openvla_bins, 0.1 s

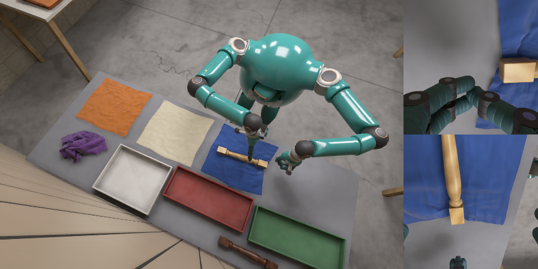R 250 47 1012, 24 39 89, 31 -90 31, 126, tips 0 -75 146, 12 74 147, -12 74 147. L 401 153 1049, -3 41 91, -91 -39 14, 0, tips 0 4 145, 12 -4 146, -12 -5 146. Base. Camera 1116, 2 -42 -91

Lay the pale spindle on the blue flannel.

126 131 131 129 121 131 255 128 128 128 128 128 128 128 128 128 128 128 128 128 128 128 0 128 128 128 128 128 128 128 128 128 128 128 128
